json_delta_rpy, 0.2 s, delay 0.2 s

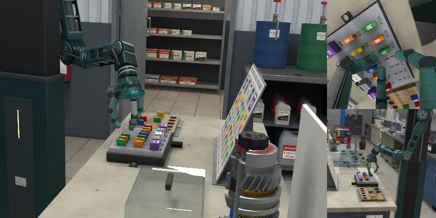R -99 -380 96, 1 -3 -100, 74 67 -2, 30, tips 0 -16 153, 32 19 152, -14 8 152. Base. Camera -1278 -896 480, 92 31 -25, 33 -94 5

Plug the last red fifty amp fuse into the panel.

{"arm": {"position": {"x": 44.8, "y": 9.5, "z": 0.9}}}
